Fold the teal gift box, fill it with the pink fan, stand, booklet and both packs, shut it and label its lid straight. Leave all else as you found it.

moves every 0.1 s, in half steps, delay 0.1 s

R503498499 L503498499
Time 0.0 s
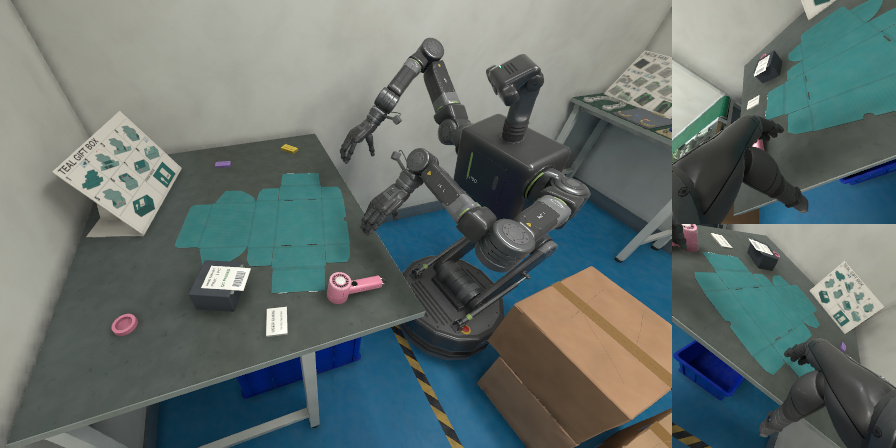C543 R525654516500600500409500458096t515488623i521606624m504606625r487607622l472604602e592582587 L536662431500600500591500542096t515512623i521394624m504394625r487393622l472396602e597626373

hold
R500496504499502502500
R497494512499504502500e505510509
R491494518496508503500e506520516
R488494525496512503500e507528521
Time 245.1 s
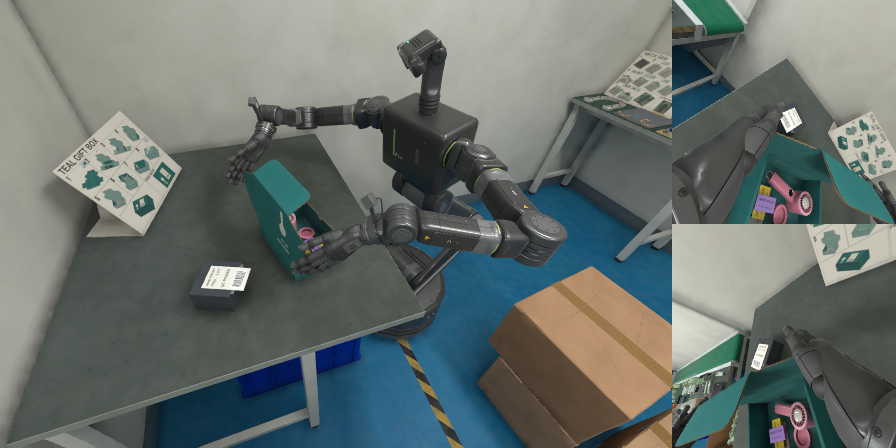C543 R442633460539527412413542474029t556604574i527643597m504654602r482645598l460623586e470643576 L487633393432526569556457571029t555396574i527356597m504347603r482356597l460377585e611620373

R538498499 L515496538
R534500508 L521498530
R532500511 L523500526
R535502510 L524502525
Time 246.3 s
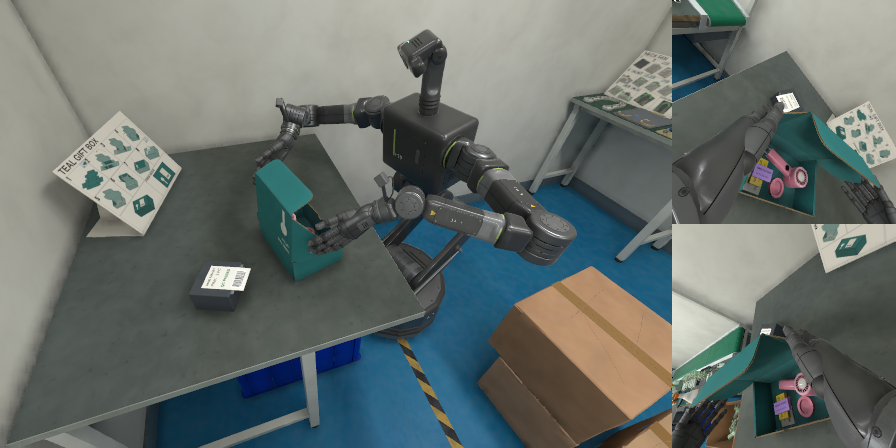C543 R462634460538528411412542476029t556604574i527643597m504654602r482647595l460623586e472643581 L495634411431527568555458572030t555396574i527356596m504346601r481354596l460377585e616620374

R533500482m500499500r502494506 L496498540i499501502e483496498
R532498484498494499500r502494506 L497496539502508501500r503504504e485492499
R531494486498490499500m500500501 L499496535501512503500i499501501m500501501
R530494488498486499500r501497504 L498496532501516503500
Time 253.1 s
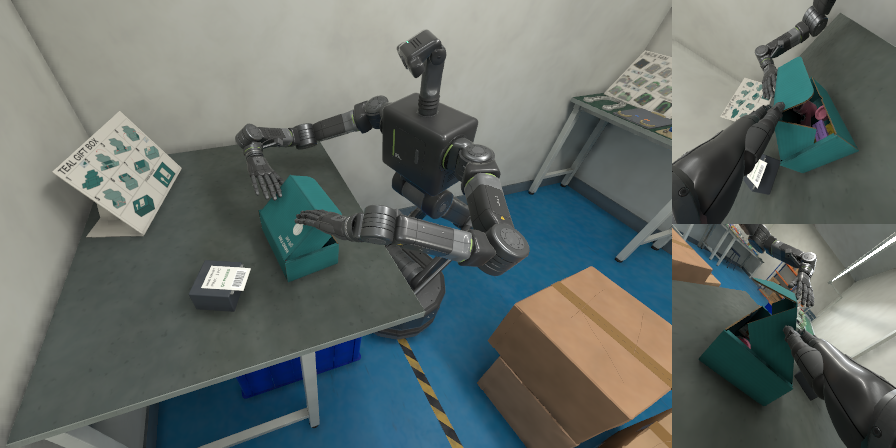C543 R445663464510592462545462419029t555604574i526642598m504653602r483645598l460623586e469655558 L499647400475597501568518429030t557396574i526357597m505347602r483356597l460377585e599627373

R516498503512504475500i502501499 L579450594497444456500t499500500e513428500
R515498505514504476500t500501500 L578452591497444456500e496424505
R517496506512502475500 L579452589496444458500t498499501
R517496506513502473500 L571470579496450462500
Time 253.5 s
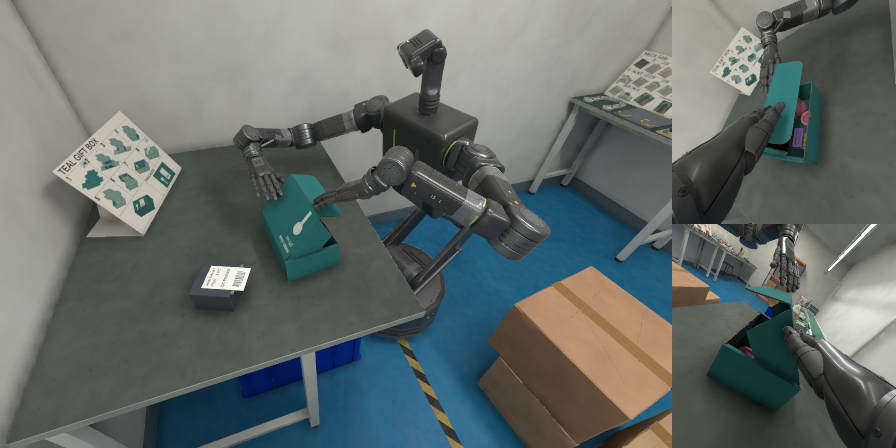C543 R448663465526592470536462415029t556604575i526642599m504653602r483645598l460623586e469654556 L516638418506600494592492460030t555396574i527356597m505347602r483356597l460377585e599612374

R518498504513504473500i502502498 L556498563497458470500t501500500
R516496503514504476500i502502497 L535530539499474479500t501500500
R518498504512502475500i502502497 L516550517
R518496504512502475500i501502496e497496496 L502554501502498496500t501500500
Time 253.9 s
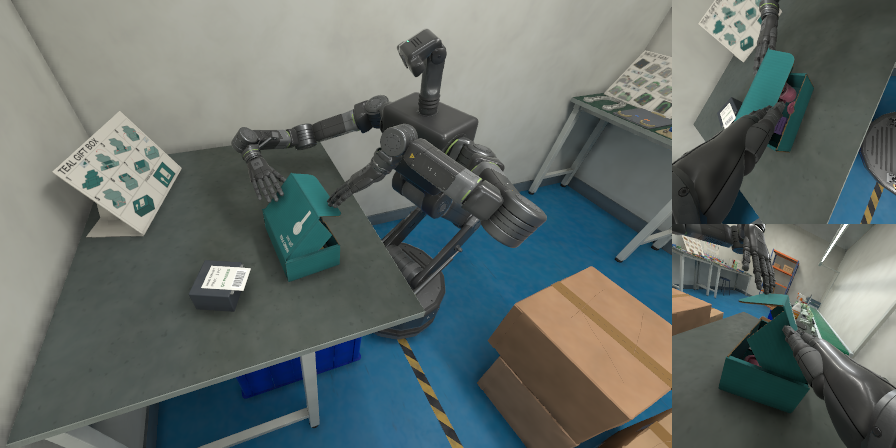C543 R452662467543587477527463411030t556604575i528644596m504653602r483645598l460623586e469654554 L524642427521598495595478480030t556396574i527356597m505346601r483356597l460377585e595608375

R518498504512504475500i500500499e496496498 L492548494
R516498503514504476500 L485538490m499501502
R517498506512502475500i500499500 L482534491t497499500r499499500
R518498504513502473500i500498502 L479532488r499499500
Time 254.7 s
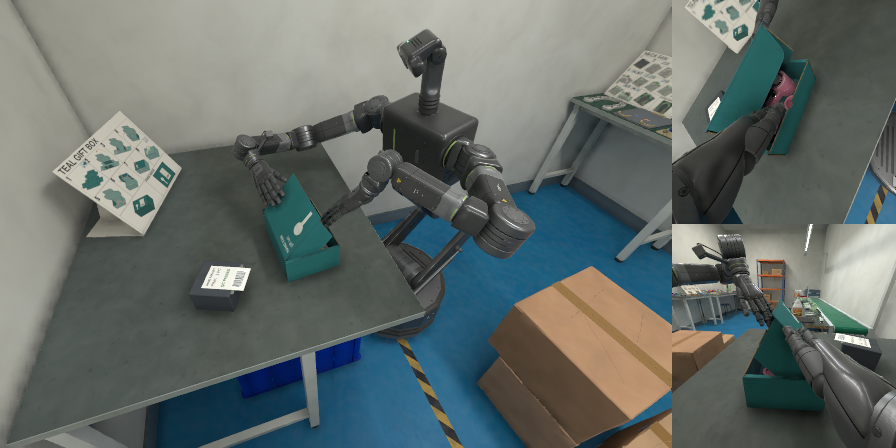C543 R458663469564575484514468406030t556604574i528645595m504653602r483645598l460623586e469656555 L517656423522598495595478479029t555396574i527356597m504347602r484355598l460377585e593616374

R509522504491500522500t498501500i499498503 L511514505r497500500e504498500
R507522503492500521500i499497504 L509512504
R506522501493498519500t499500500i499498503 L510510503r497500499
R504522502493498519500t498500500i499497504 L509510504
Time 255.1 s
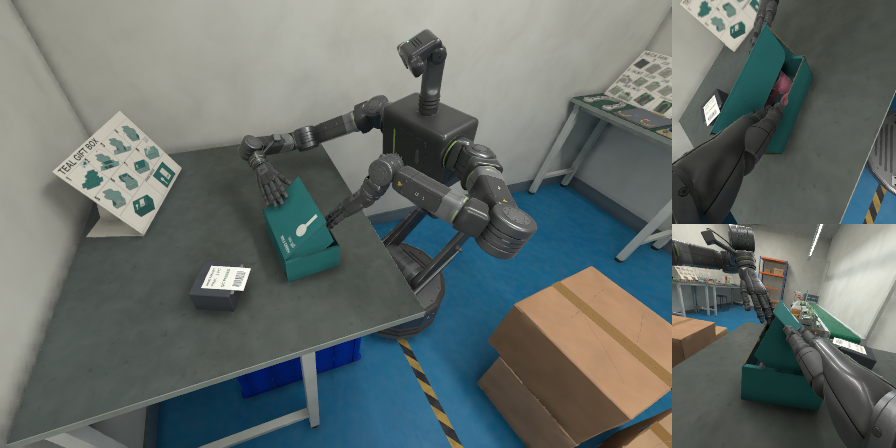C543 R459667469554581478518463409030t555605574i528646593m504654601r483645598l460623586e471658559 L519659424522597495595477480030t555396574i527356597m504347602r483357600l460377585e594616374

R504524502493498519500t500500501i499496505 L509508504r497499498
R502522501496500518500i499495506 L507506503r497497496
R502520501497500516500t499500501 L507504503
R502516501498500514500t499500501i498494507m500498503 L507502503r498497496
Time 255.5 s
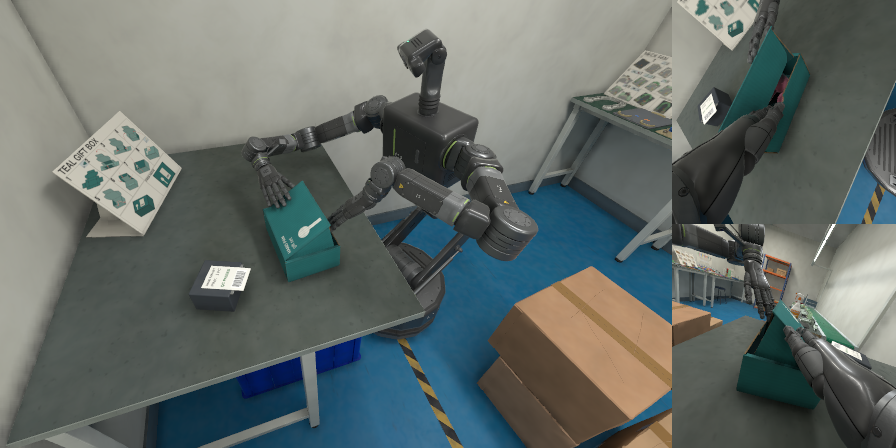C543 R459671469545585473523460411031t555604574i528646593m505654601r483645598l460623586e473660562 L521661425522597495595477480030t555396574i527356597m504347602r482358600l460377585e595617374

R502516501499500511500t500500501i497494508 L507500503r498496495
Ri497493508 L505498503
R502508501503500504500i497493508 Lr498496495
Rt501500500i497492508m499499501
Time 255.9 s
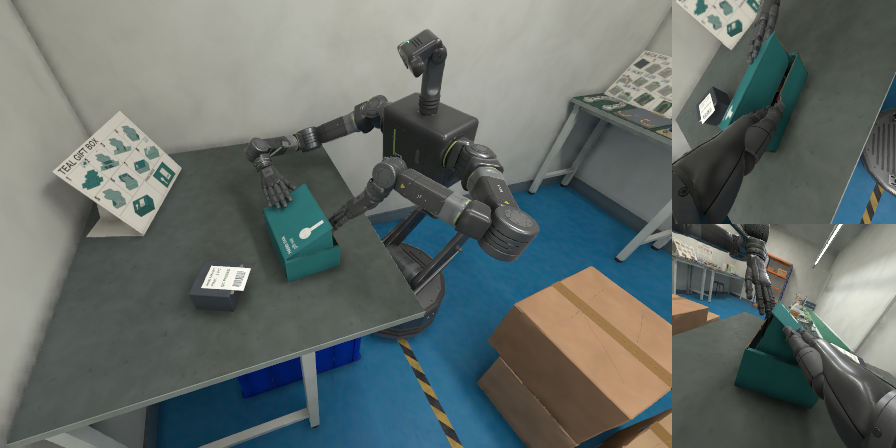C543 R459672469541586471524459412030t555604575i528645595m505654602r483645598l460623586e473661563 L522661426522597495595477480030t555396574i527356597m504347602r482357599l460377585e595617374

Lr498496495
Ri497493508
Ri497493508m500499501
R507506503504502502500 Lr498496496
R516508503503504504500i497492508
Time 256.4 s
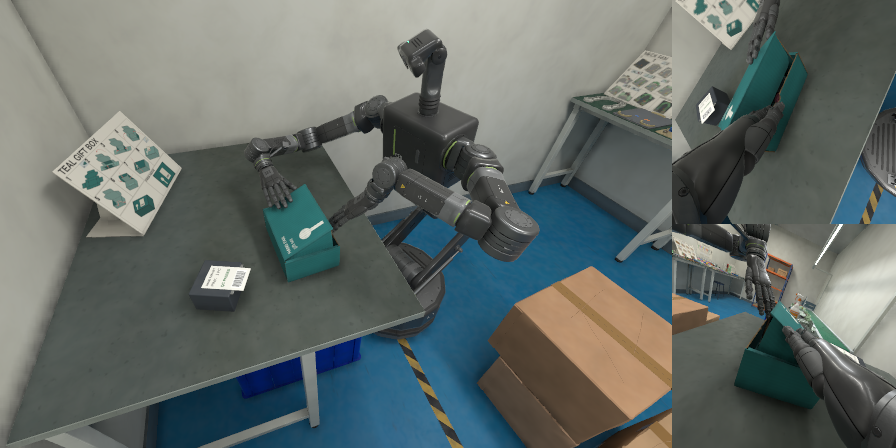C543 R459672469541586470524459412030t556604575i527645596m504653602r483645598l460623586e474662563 L522661426523597496595477480030t555396574i527356597m504347602r482357598l460377585e595617374

R520508505503506504500i497492508m500499501 Lr499496496
R522508506502506505500 L504494500
R522508504502506505500i500493508e504498524 L526492497499506502500
R523510502503504508500 L548490492499510502500r498496495
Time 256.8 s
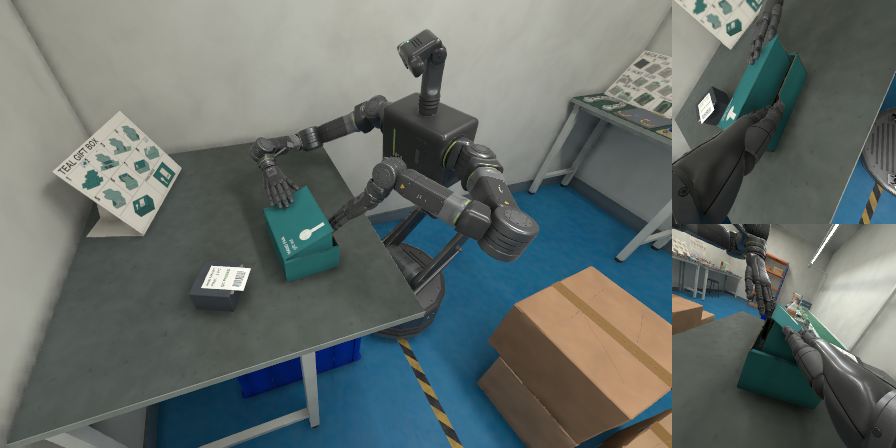C543 R462673469538587468520458412029t556604575i523643597m504653602r483645598l460623586e475662568 L523661426523597495595477479030t555396574i527356597m504347602r483356598l460377585e597617374

R519516502499502515500t499501499i502493507 L564486478499510502500r498496495
R513522502494502522500i503494506m500500499 L570482460500508500500r500499499
R506526501491500527500i503494505m500501499 L569478440r501502503
R502524501491498527500i504497503 L563474428
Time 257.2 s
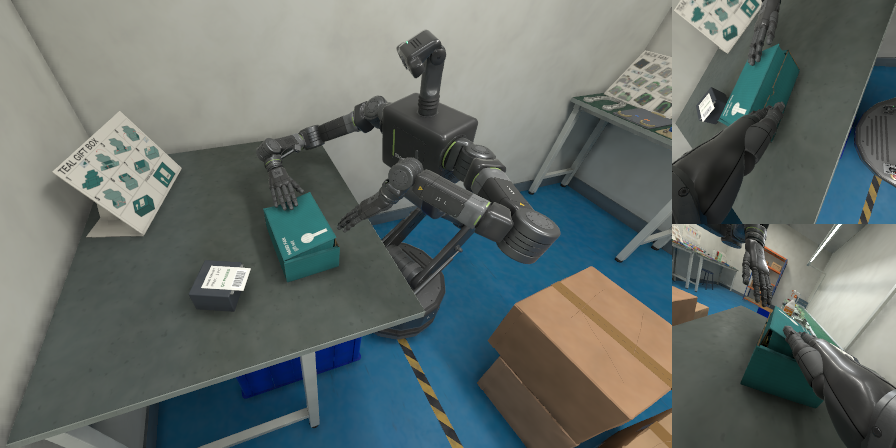C543 R464676469528589464522457412026t555604574i523639601m504652603r483645598l460623586e478664573 L535658420521597494594478473030t555396574i527356597m504347602r481352594l460377585e614618373

R499522502491498522500i505499501 L561474423r501502503
R499518502494500517500i505498502 L556476429500500500500
R500516500495500515500i504499501 L536484457
R500514500496498513500i503499501
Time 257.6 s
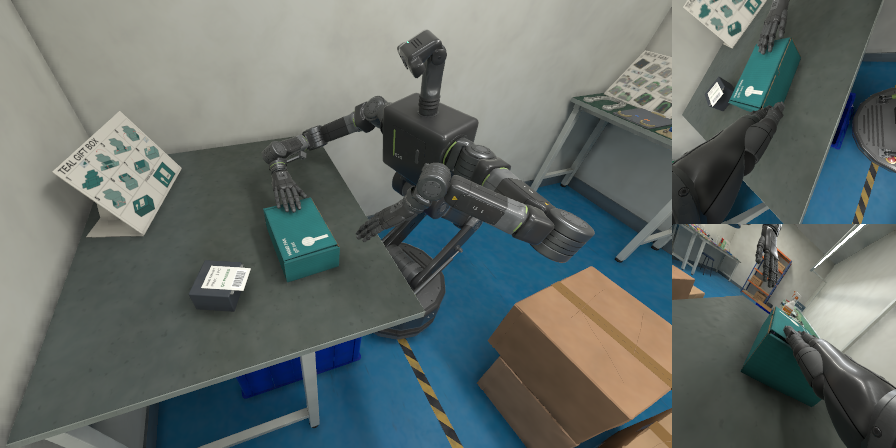C543 R463680469516590459528456415027t555604574i526640601m504654602r483645598l460623586e480666575 L547654405521598494594478473030t555396574i527356597m504347602r482355597l460377585e631620377

R497510501497498510500i503500500 L500498500
R499504502
Ri502500500
R502500501i501500500
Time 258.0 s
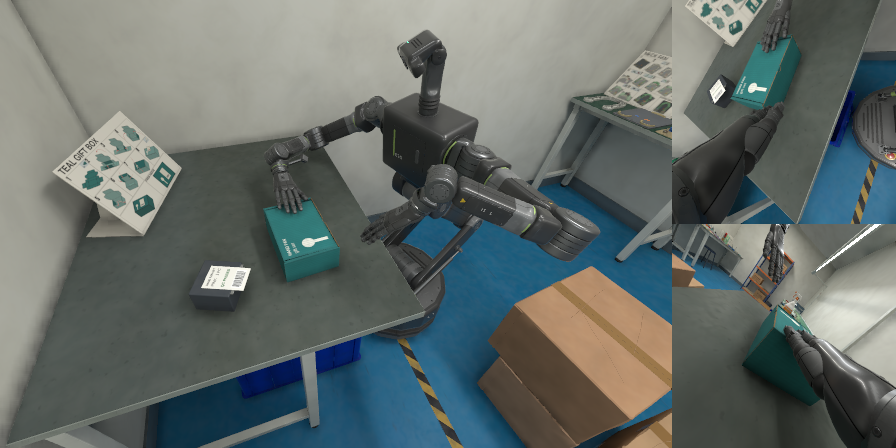C543 R463682469512589457531455416028t555605574i528642599m504654602r483645598l460623586e480666576 L547654404521597494594478473030t555396574i527356597m504347602r482355598l460377585e631619377

Rt501499501i501500500 Li500499498r500498497
Lt505503502i500501501m500500501
Ri500500499 Lt520521513i499510510m501507508r500510509l501503503
Lt520550532i498521519m502521517r502553523l503526517
Lt496578545i497529521m502538521r506593501l513566512
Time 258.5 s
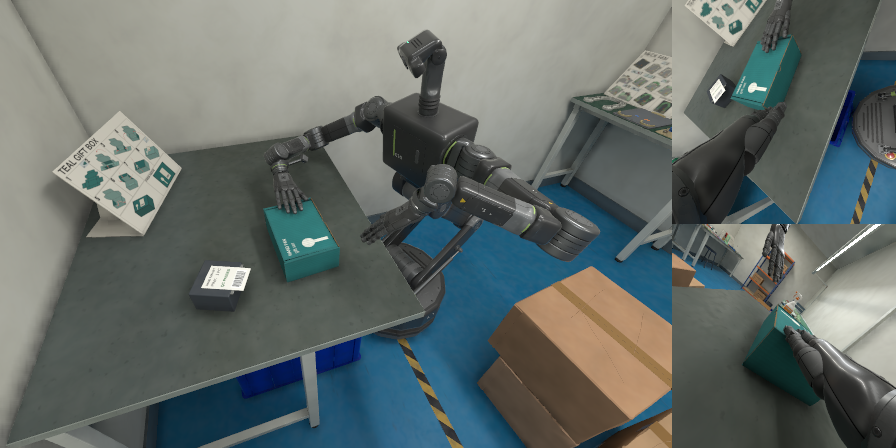C543 R463682469512590457531456416029t555604574i528643597m504654602r483645598l460623586e480666576 L547654404521597494594478473034t568406581i526364605m505350606r483361605l460379587e630619377

Ri499500500 Lt452591538i498520512m501538515r507590460l517578481
Ri499501500 Lt442571520i499516508r505551449l513556461
Rt501499501i499501500 Lt461540503m500511502r502513467l508520464
Lt485517497i500503501l504502486
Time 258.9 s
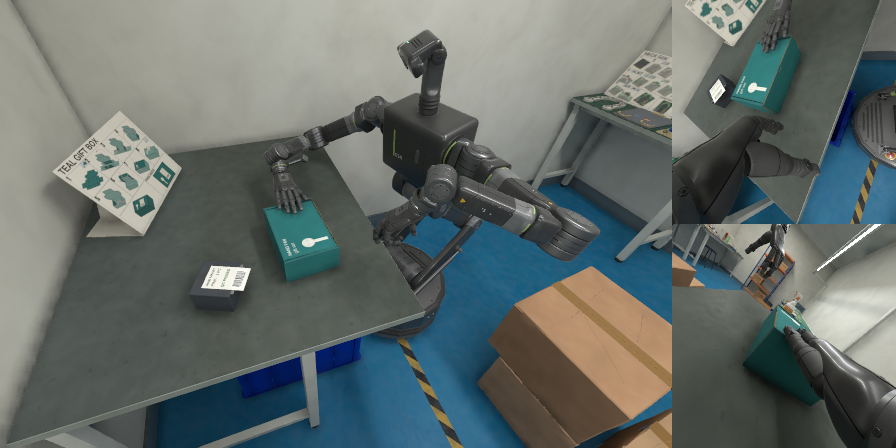C543 R463682469512590457531456416029t555604574i527644597m504654602r483645598l460623586e480666576 L547654404521597494594478473095t527502626i524393624m506391625r490460575l477461570e630619377

Lt492502499m500502500r500500494l501499493
R496484503504500502500 L480500495504500506500t494493500i500505501m500507500
R488462506508502502500 L447502486507498512500t495489501i500511501m500512500e481498493
R472444511514502502500 L422504478511496519500t498487500i500514501m500512500
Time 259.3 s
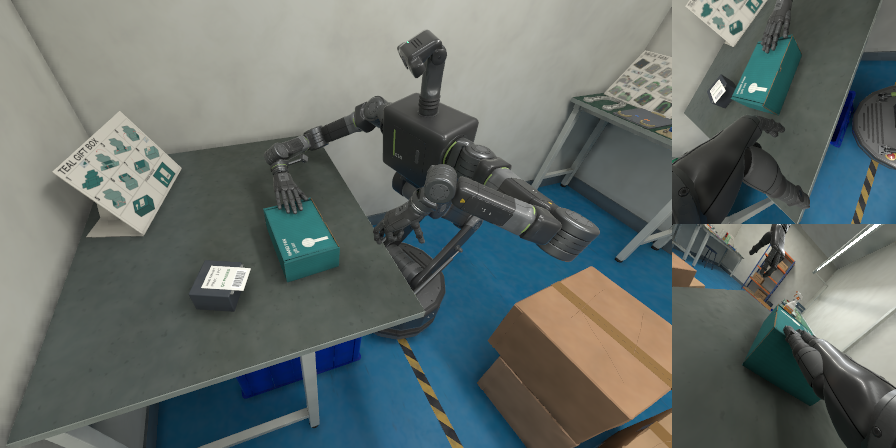C543 R462680469511590459531457415030t556604575i527644597m504654602r483645598l460623586e479664575 L544654404519598495594481473093t516505624i524398625m506397625r490460567l478461560e629620376

R456440517521502501500 L416504475509496522500t499488500i500512500m500512500
R459452516521502503500 L416504475511496523500t500489500i500511500m500512500
R480472508t499500500 L416500475511494523500t500488500i500511500m500512500
L416500477511494523500t500487500i500511500m500512500
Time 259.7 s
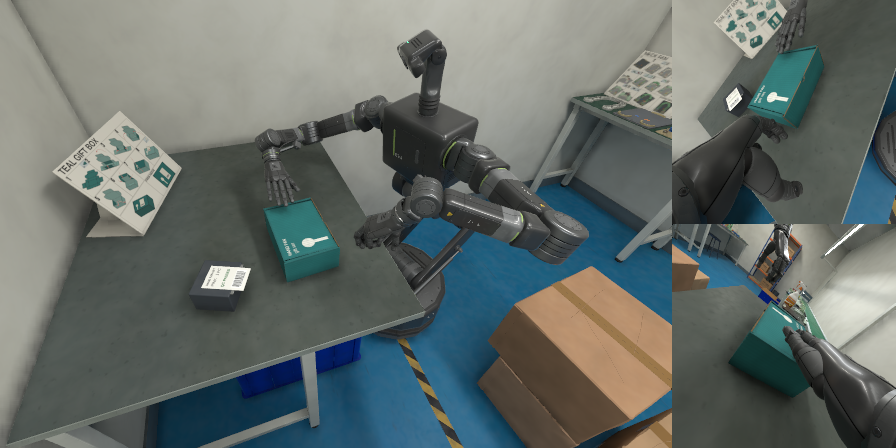C543 R455671472509595470530469410030t556603575i527644597m504654602r483645598l460623586e473657572 L527655398505600503597496475062t515491625i524414626m506413625r490460566l478461559e621621374

R503498504500500500500 L416498477509496522500t500489500i500511500m500512500
R501498503 L416496477509496522500t500491500i500512500m500512500e453508495
L416494475510494525500t500491500i500512500m500512500e457508497
L416494475510494525500t500492500i500506500m501505500e454512498
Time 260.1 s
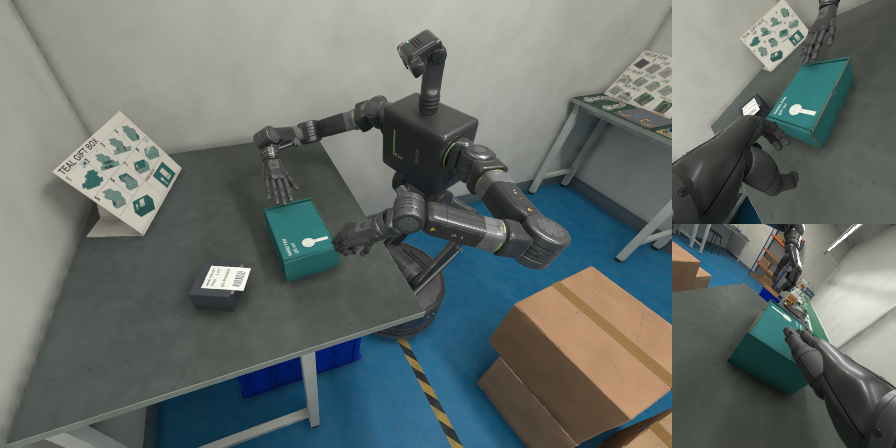C543 R455670472509595471530469410030t555604575i527644597m504654602r483645598l460623586e474657572 L509655394490599510597512478035t515478625i524429626m506428625r490460566l478461559e612623373

L417494474511496523500t500496500i500505500m501505500e452518499
L416490475511496523500t500500499m500501500
L417490474511494523500t501494498i500506499m500505499r500499499
L419488474511494523500t500498500i500501500m500502500
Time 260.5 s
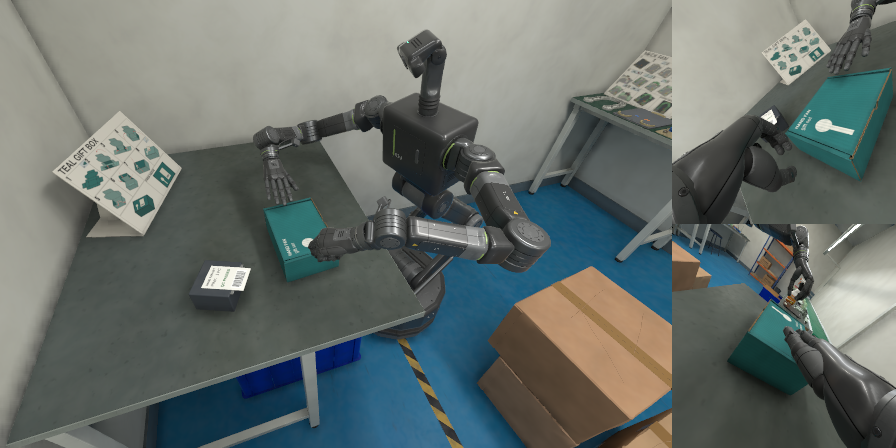C543 R455671472509595471530469410030t555604575i527644597m504654602r483645598l460623586e473657572 L491653388474595518594529483023t515473624i524435626m506434625r490460566l478461559e601627373

L419486474510494525500t500496499i500502499m500503499r500500499
L417486474510496525500t501492499i499503499m500504499r500500497l501500498
L417486474511496523500t500501500i500499500m500499500r500500501l501500500e437526516
L420484473511494523500t500503501m500498501r500500501e433524519
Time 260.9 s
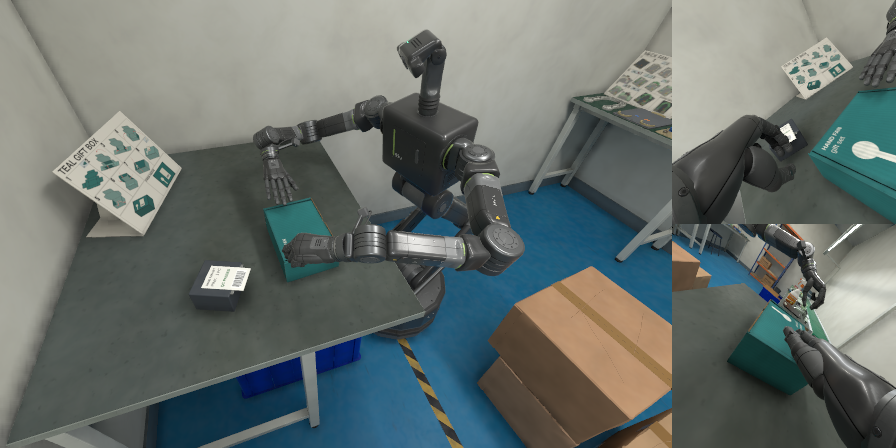C543 R455670472509595471530469410030t555604575i527644597m504654602r483645598l460623586e473657572 L473651383459588524589545489012t516466623i523439625m506438624r490460564l479461558e588632376

L420480473510494525500e431526524
L441486480507496519500l500500501
L471492491
L496496498501498503500
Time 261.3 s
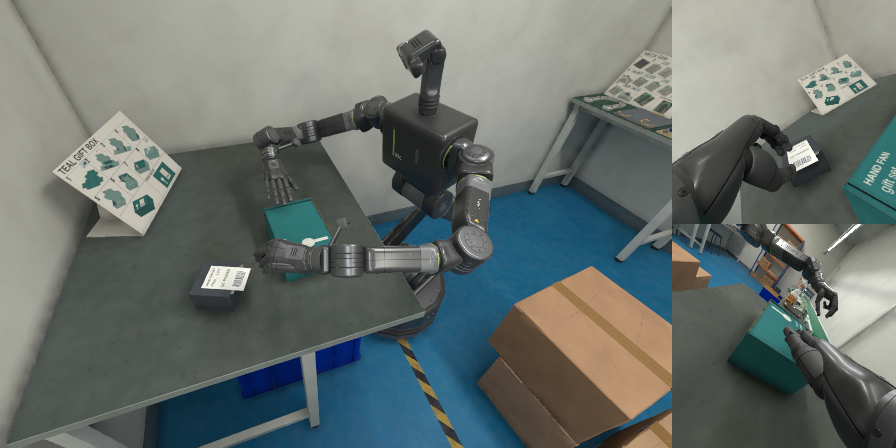C543 R454671472509595471530469410030t555604575i527644597m504654602r483645598l460623586e473657572 L458648378447580528582557494019t515470624i524436625m506435626r490460566l479461560e578636379

hold
hold
L487538505500500518500
L472578508502500537500
